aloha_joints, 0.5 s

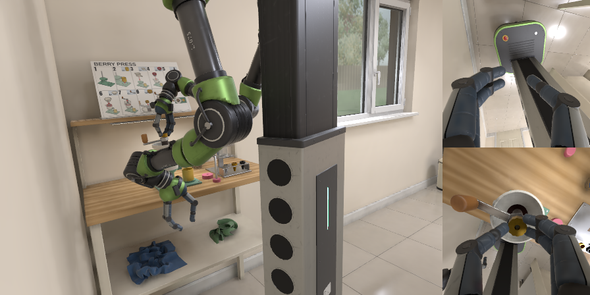R joints -17 17 102 41 -104 104, 544 -6 1132, 16 4 -99, 26 -97 0, 20, tips 0 -19 144, 12 18 145, -12 19 146. L joints 10 -23 97 44 -102 69, 225 152 873, -19 -16 -97, -20 -96 20, 34, tips 0 26 145, 12 -25 146, -12 -25 146. Torso joints 824. Base. Camera -421 602 1255, 70 -69 -18, -71 -70 -7
[0.175, -0.408, 1.697, 0.775, -1.788, 1.207, 0.27, 0.000, 0.026, 0.145, 0.012, -0.025, 0.146, -0.012, -0.025, 0.146, -0.301, 0.304, 1.777, 0.712, -1.812, 1.819, 0.16, 0.000, -0.019, 0.144, 0.012, 0.018, 0.145, -0.012, 0.019, 0.146, 0.824, 0.000, 0.000, 0.000]

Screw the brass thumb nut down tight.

[0.174, -0.407, 1.696, 0.775, -1.788, 1.207, 0.27, 0.000, 0.026, 0.145, 0.012, -0.025, 0.146, -0.012, -0.025, 0.146, -0.470, 0.228, 1.887, 0.042, -1.401, 2.831, 0.04, 0.000, -0.012, 0.142, 0.012, 0.013, 0.144, -0.012, 0.012, 0.145, 0.824, 0.000, 0.000, 0.000]
